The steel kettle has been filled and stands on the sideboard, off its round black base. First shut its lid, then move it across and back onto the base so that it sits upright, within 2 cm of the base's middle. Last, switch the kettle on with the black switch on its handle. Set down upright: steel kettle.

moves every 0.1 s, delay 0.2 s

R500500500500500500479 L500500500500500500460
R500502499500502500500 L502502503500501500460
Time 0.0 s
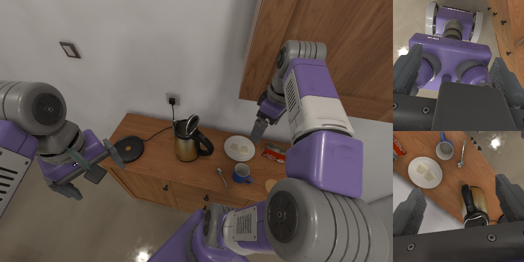C552 R554605331500600500428500430094e539559259 L446597288500600500572500570094e443559216

R499505498499505499500 L505505507501502501460
R498509497498510498500 L508509513502503502500
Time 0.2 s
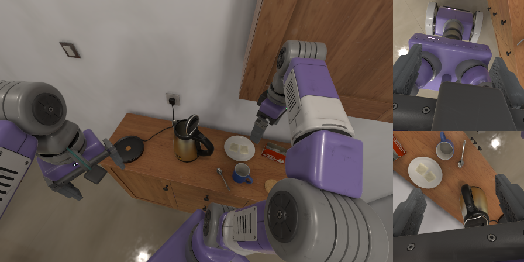C552 R554605331500600500427500432094e539559259 L446598289500600500572500569088e443559217

R498512496497514498500 L511512517503504503460
R498514495496517498500 L515515522503505503460
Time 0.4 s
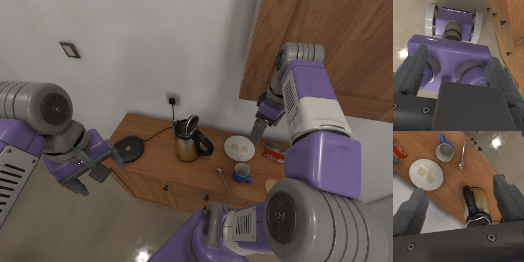C552 R553607330501600499423500436074e538559259 L447599291499600502574500568067e443559218

R497515495496518497500 L519518527504506503460
R496516495496518497500 L520520530505507504460
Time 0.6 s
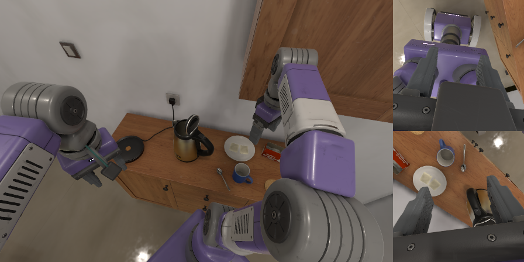C552 R553610329503600495414499449073e537559259 L451603297496600505577500564054e444559221

R496516495496518498500 L521522532506508504460
R497515494496518499500 L522522533506508504468
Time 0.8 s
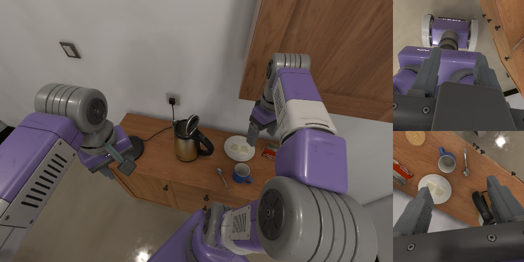C552 R552613328504600492409500457073e535558259 L455607302494600507579500561033e446559225

R497515494495518499500 L523522532506508503500
R496516495495518499500 L522522533506508503500
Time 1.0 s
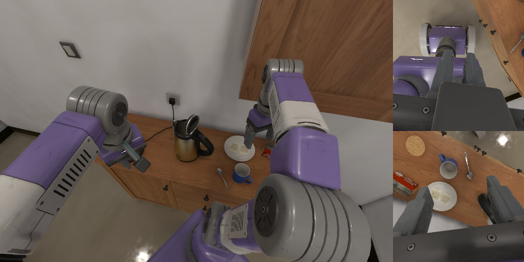C552 R552616327503599489405500470073e534558260 L459611309492599512583500556004e448560230

R496516495495519499500 L521522533506508503500
R495516494495518500500 L522522533506508503500
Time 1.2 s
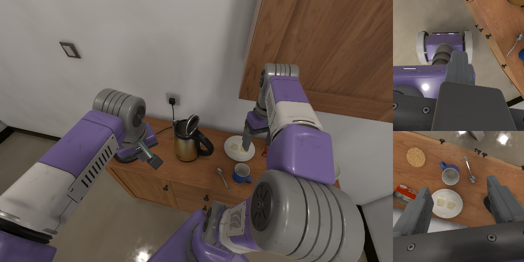C552 R550621325502599484401500487073e533558262 L465617318490598518586500550000e450561234

R495515494495518500500 L523522532506508503500
R496515494496518500500 L522522532506507503500
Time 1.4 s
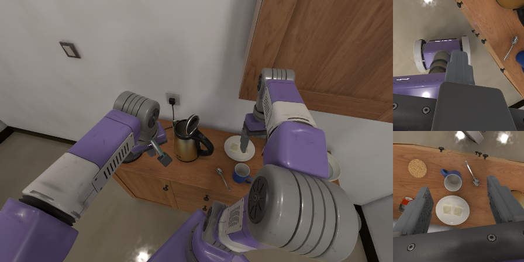C552 R550623324500598481400500497073e532558263 L469621323489597521589500546000e452563240

R496516495496518501500e495499509 L522522533507507503500
R495516495495518501500 L522522533507508502500
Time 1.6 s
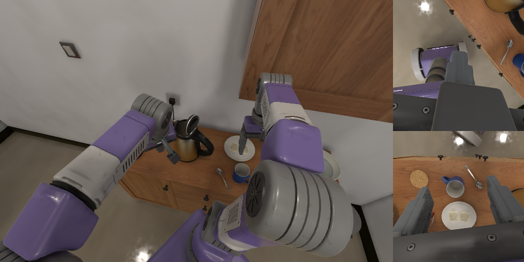C552 R549627323497597477401500514073e532557265 L475627332488596527591500540000e455565245

R495515495495518501500 L522523532507508502500
R494515495496518502500 L522522532507508502500
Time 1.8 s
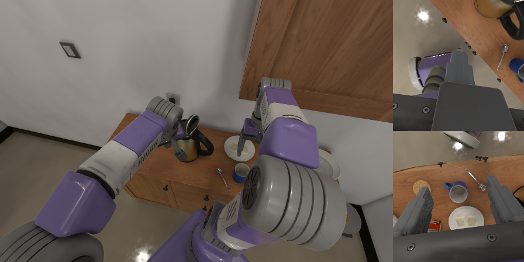C552 R547631322493596474404500527073e531557267 L479632339488594532594500535000e458567250

R495515495496518502500 L522522532507508502500
R495515495496519502500 L521522533507508502500
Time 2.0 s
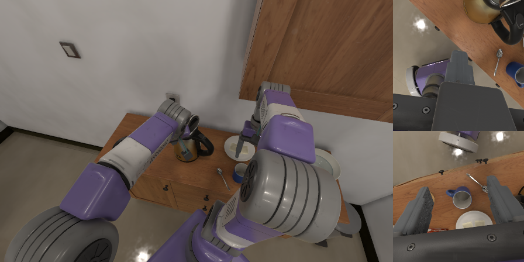C552 R546634321488595472408500540073e531557268 L484636346488592537596500529000e461570255

R494515495496519503500 L521522533507508501500
R494516496496518503500 L521522532507508501500
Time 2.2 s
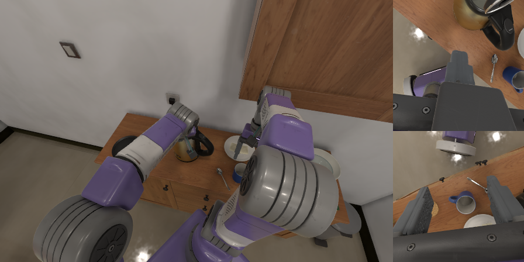C552 R545636320484594472413500549073e531557270 L487640351489590541597500525000e464574260

R495516495496518503500 L521521531507508501500
R495515496496518503500 L520519531507508501500
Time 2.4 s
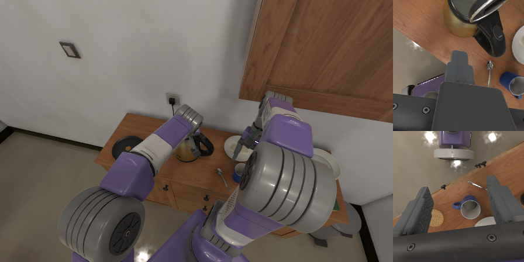C552 R544640319478593471420500561073e531557272 L492645358491588546598500519000e467578264

R494515496497518503500 L519517529507508501500
R494515497497518504500 L517515525507507501500
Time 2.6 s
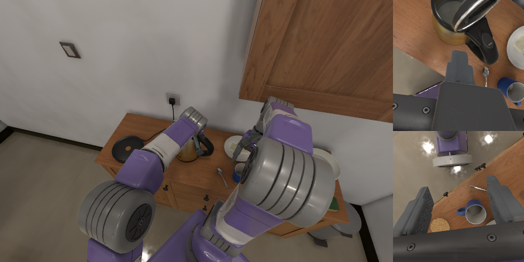C552 R543643318472592472429500571073e531557273 L496649365493586551599500513000e470582268

R494514496497517504500 L514512520506507500500
R496512497498515503500 L511509516505506500500
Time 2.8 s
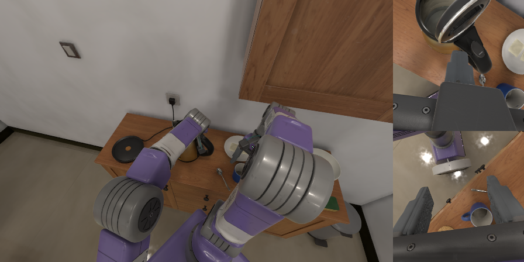C552 R542646317466590474440500580073e532557274 L500652370495583555600500508000e473586272

R497509498499511502500 L508507512504504500500
R498505499499506501500 L505504507
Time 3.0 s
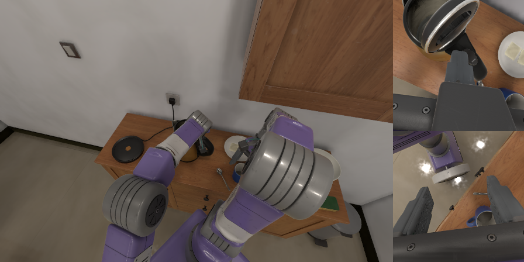C552 R541649317461589477449500586073e532557275 L503655374498581558600500504000e473589273

R499502500500503501500 L502501503501501500500
hold
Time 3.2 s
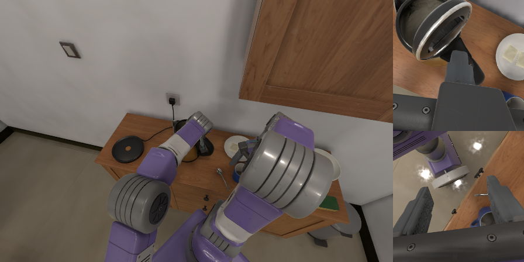C552 R540650316459588478454500589073e533557275 L504656375499580560600500502000e474591274

hold
hold
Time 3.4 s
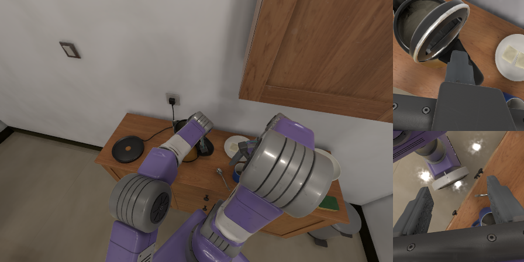C552 R540650317458588479455500589073e533557275 L504656376499580560600500502000e474591274

R499503504499502501500 L498500503
R497507509498505503500 L496500506
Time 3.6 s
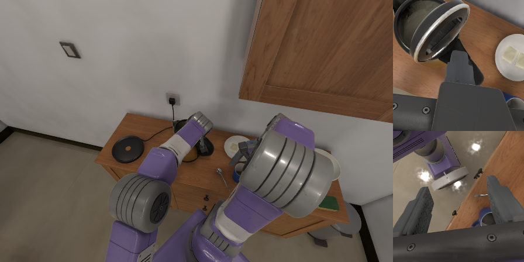C552 R540650317458588479455500589073e533557276 L504656376499580560600500501000e474591275

R494511515497509506500 L494501510
R493513520497513508500 L492502512
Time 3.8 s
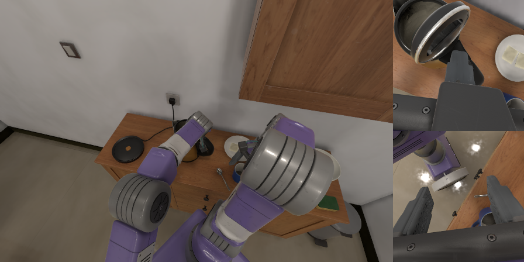C552 R540652318456587479458500591073e534558278 L503655377499580560600500501000e474591275

R492516524497515509500 L488501514
R491517526498516510500 L486501515
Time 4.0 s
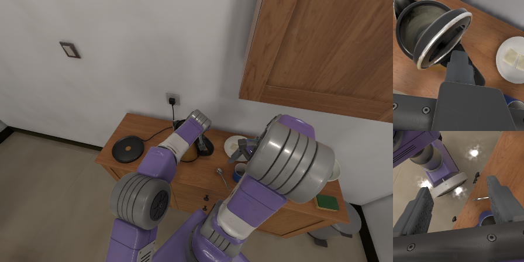C552 R538655324447583482469500595073e538559283 L501656380499580560600500502000e473594277

R490518527498517511500 L484501515
R491518527499517511500 L482502514
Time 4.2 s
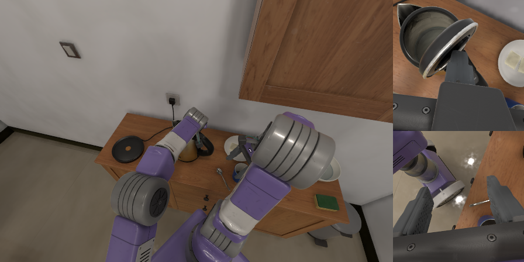C552 R536658328441579486477500597073e542561289 L499656382499580560600500501000e472596279

R491518528499517510500 L482502514
R491517528500517510500 L482503513
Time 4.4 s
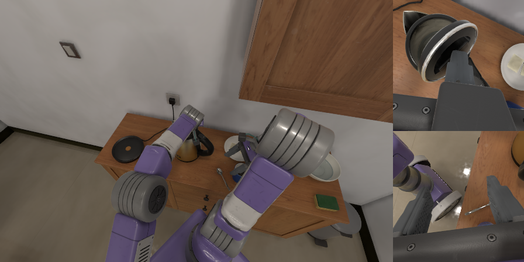C552 R534662334433574493490500599073e546564295 L495656385499580560600500502000e470599280

R491517528501517511500 L483504512
R492518528502517511500 L483506512
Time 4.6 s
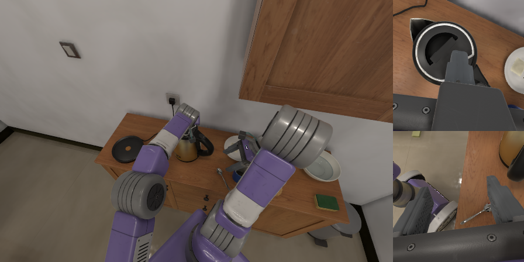C552 R532666340427569501502500600073e549567300 L491657388499580560600500502000e469602282

R493518528502517511500 L484509511
R493517529503517510500 L485511510
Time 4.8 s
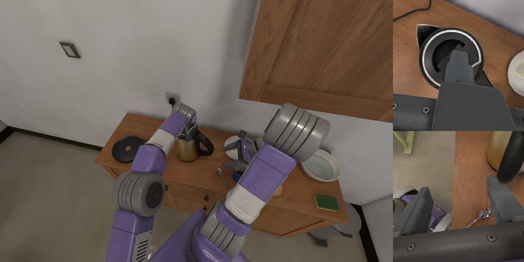C552 R530670346423562511514500599073e553571305 L487658391499580560600500501000e467605284

R492516529503516510500e518520517 L488512508
R491516528504516510500 L490513507
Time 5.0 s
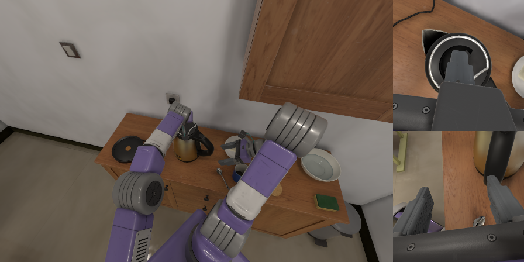C552 R529673352420556522527500596073e556575309 L484660393499580560600500501000e466609285

R487515528505515511500 L494514505
R482513527506513511500 L496514504
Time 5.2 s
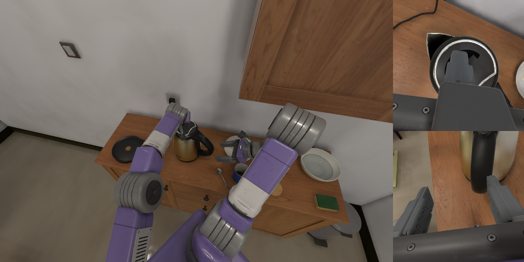C552 R527677358419549533538500593073e560579313 L482663394499580560600500501000e466611286

R476510527506511511500 L496513502
R472508526507510511500 L498513501
